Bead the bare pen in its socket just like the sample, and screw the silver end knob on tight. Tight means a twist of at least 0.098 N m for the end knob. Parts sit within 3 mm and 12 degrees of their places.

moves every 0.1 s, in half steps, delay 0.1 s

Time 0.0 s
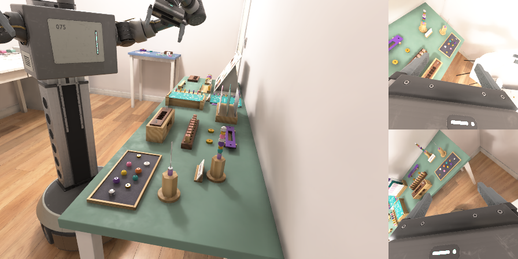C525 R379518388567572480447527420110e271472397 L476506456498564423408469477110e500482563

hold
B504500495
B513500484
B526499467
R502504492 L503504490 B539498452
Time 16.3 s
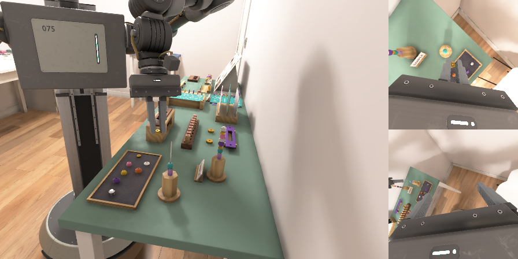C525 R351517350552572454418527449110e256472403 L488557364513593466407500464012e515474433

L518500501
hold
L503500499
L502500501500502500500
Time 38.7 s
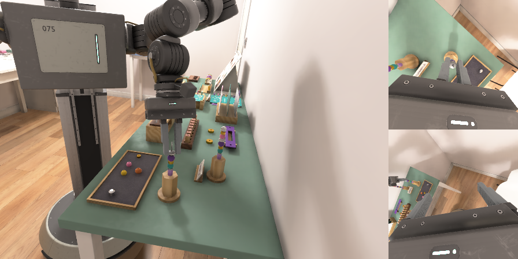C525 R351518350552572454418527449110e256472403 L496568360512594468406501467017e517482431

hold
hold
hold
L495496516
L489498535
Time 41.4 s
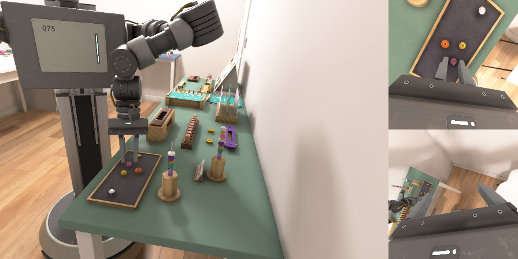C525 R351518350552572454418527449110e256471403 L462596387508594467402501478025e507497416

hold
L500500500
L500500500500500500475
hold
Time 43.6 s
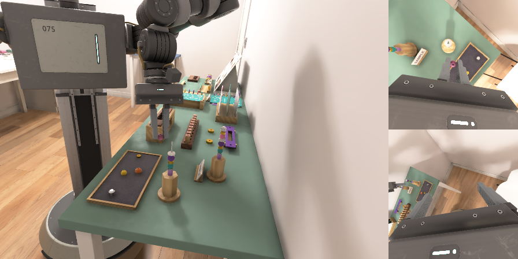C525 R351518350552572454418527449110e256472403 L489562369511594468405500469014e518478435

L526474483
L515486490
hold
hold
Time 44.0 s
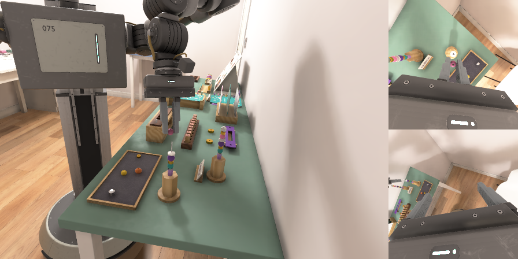C525 R351518350552572454418527449110e256472403 L494557365511594468405500468014e518475437

hold
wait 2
L503500490
L507500481
L508502479
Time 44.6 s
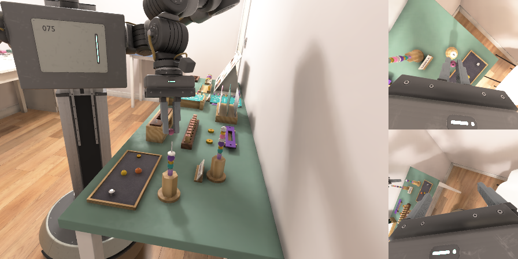C525 R351518350552572454418527449110e256472403 L494557365512594467405500468014e518475436

L507504481
L505506487
L501506494
L501508498
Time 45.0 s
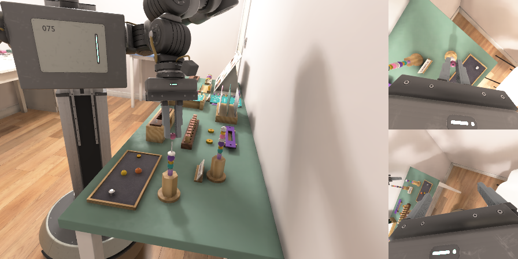C525 R351518350552572454418527449110e256472403 L496558361511594468405500468014e517476434

L500508500
L500510500
L500510500
hold
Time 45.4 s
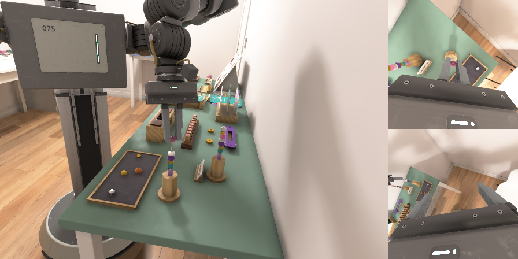C525 R351518350552572454418527449110e256472403 L496559360512594467405500468014e517477433

hold
hold
L500510500
L500520500
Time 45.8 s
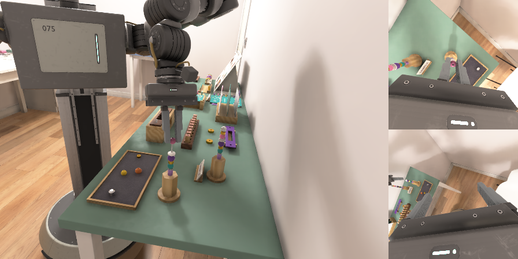C525 R351518350552572454418527449110e256472403 L496560360512594467405500468014e517478433

L500526500
L500522500
L500516500
L499508502500498500510
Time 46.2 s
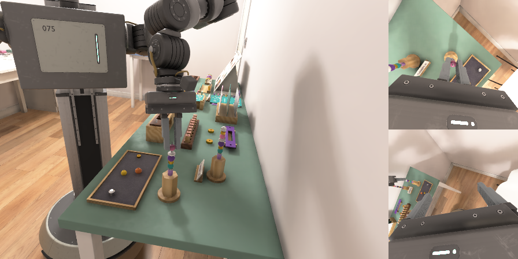C525 R351518350552572454418527449110e256472403 L496565360511594467405500468014e518481432

L499504502500498500509
L500500500500500500500
hold
hold
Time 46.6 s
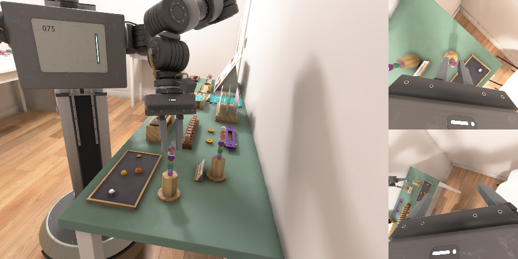C525 R351518350552572454418527449110e256472403 L495566360512594468406500467023e518481432

L502500501
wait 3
L493498519
L484498539
L471506564
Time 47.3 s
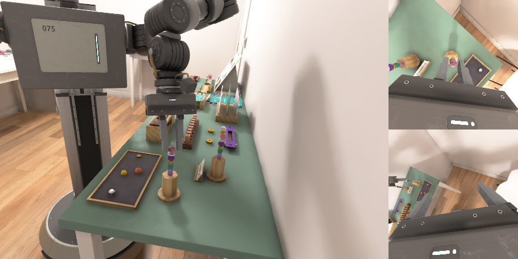C525 R351518350552572454418527449110e256472403 L495566361512594468406500467023e518481433

L459518581500502500500e513492522
L448536581502504501500
L442552575502506501500
L439564571502506501500
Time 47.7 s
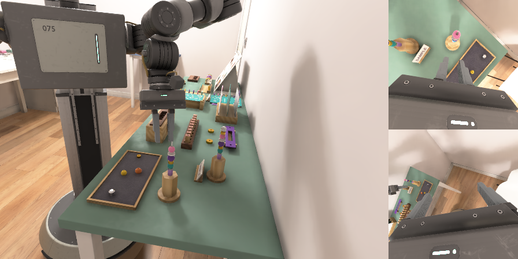C525 R351517350552572454418527449110e256472403 L488569376511594467405500468023e521480436

L441564569502506501500
L441562569502506501500e473526456
L442558568
L449548558502504501500
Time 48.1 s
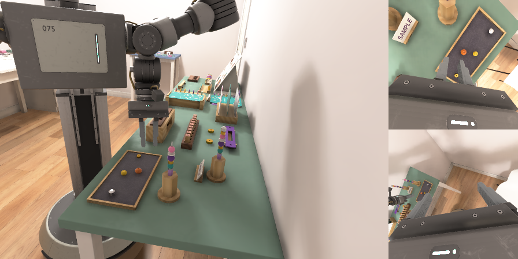C525 R351518350552572454418527449110e256472403 L475583391510594467404500473023e518486430

L463536543502504501500
L478524526
L489514514
hold
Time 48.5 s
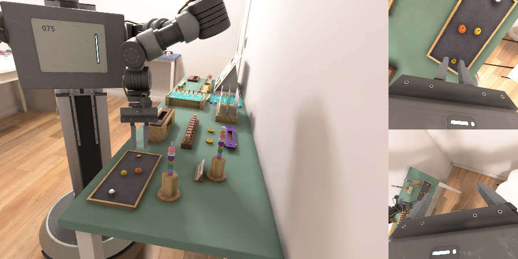C525 R351518350552572454418527449110e256471403 L467591401508594468403500475023e511491421

L499500502
hold
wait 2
L500516496
L499530490
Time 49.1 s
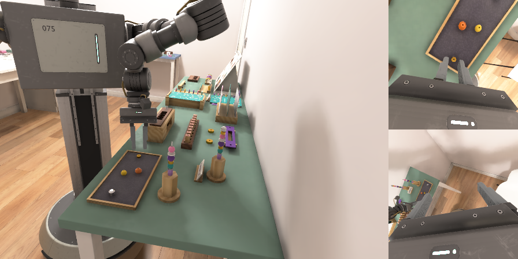C525 R351518350552572454418527449110e256472403 L466591401508594468403500475023e511492420

L500532488
L501524491
L500514496
hold
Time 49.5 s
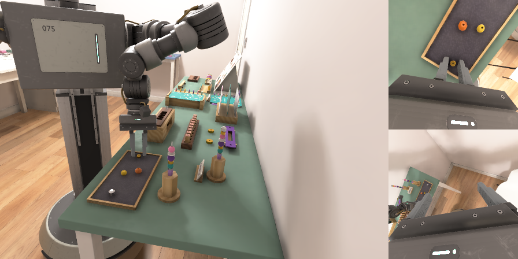C525 R351518350552572454418527449110e256472403 L466597399508594468403500475023e511498419

L500500500
L500500500500500500477
hold
hold
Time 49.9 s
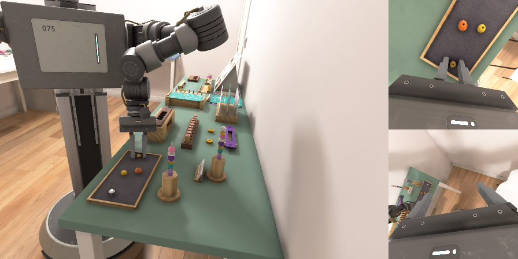C525 R351518350552572454418527449110e256472403 L466598399508594468403500475023e511499419

hold
hold
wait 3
L500484500
L501464498
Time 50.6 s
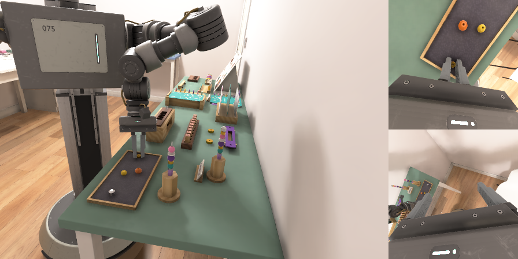C525 R351518350552572454418527449110e256472403 L466598399508594468403500475012e511499419

L511442486
L523430472e518434541
L538428455500496500500
L550436443
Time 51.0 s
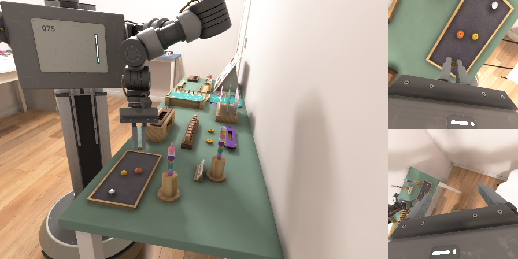C525 R351518350552572454418527449110e256472403 L468587396509594468403500475012e513489424

L555440435500496500500
L555440435500496500500
L552442435500494500500
L553440434
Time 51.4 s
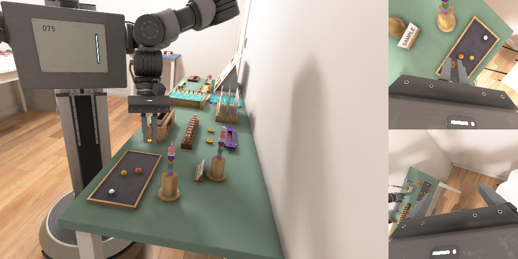C525 R351518350552572454418527449110e256472403 L479574383509595469404500472012e519482433

L552442435498496499500e495474513
L549446441498496499500
L540456452498496499500
L529468466
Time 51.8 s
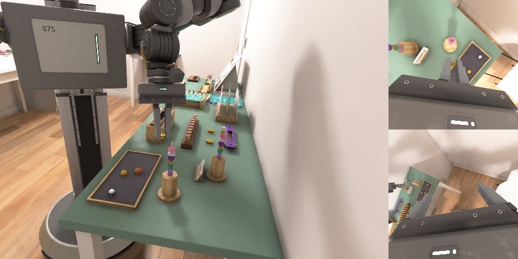C525 R351518350552572454418527449110e256472403 L490562370510594469405500469012e519477436

L519480479501498498500
L509490489
L503496495
hold
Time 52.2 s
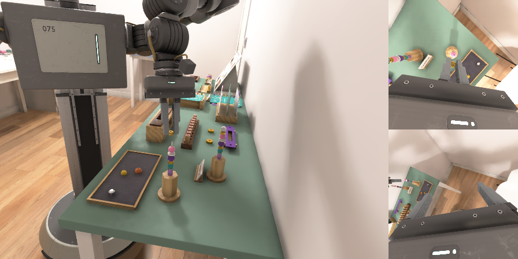C525 R351518350552572454418527449110e256472403 L494557365511595469405501467012e517475436

hold
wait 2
L502500492
L506500482
L508502479
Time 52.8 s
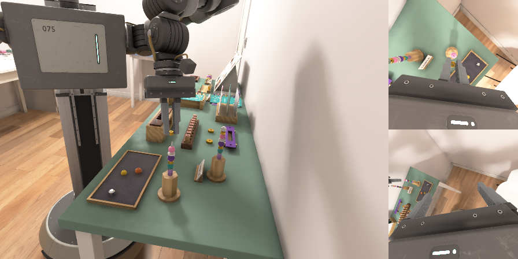C525 R351518350552572454418527449110e256472403 L494557364511594469405501467012e517475435

L507504481
L505506487
L501506494
L501508498
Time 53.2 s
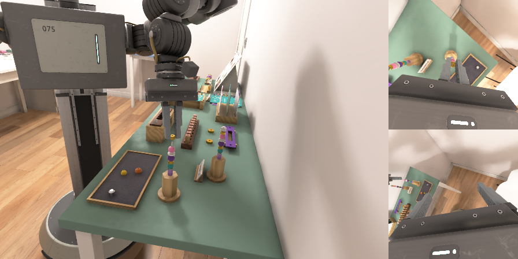C525 R351518350552572454418527449110e256472403 L496558360511595469405501467012e516476433

L500510500
L502510501
L502508501
L500506500
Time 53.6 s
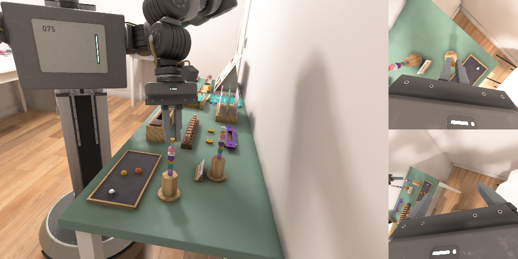C525 R351518350552572454418527449110e256472403 L496560360511594469405501467012e516478433

L500502500
hold
hold
L500506500
L500512500
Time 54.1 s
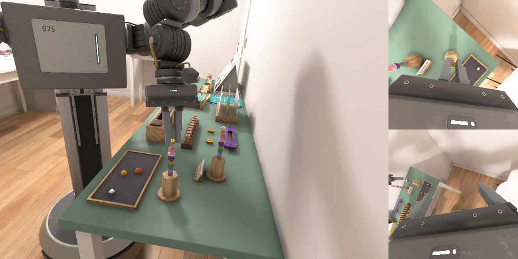C525 R351518350552572454418527449110e256472403 L496560360511594469405501467012e516478432

L500512500
L500508500500500500512
hold
hold
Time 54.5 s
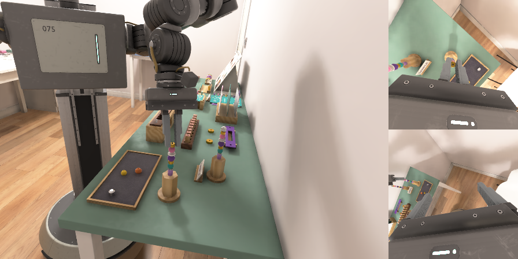C525 R351518350552572454418527449110e256472403 L496563360511595469405501467012e517479432

hold
hold
hold
L493498519
L487496539500496500500
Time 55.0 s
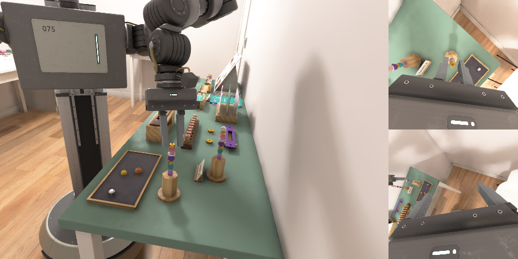C525 R351518350552572454418527449110e256472403 L496563360511594469406501467024e517479432

L476502549502476501500
L468510546503452502500e478488482
L465522524507426504500e451490453
L468528500508410507500e427490434
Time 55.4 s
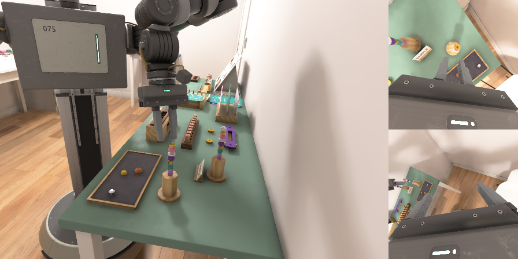C525 R351517350552572454418527449110e256472403 L491564369517595474416500446024e516478432

L468532488507402509500e418494431
L469532489507402509500e424504439
L468530491504402509500e438520447
L468530491501400510500e446524454
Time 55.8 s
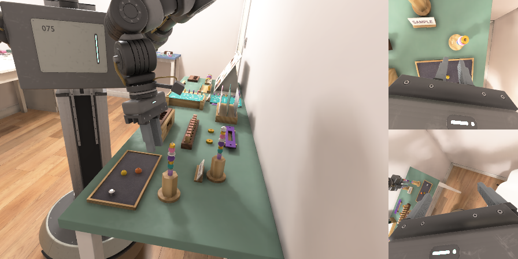C525 R351518350552572454418527449110e256471403 L484570367523597493471500404024e501477419

L466530487499402509500e460530462
L464530486499402509500e465528468
L462530485497402510500e478534475
L465530484495402509500e492540482
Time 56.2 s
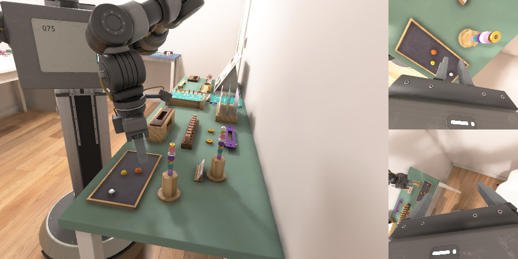C525 R351518350552572454418527449110e256471403 L476577365516598508541501409024e491483411

L464532483493402508500e495536485
L465530481491402507500e500534488
L465530481491402504500e507540492
L466530480489400503500e511546493
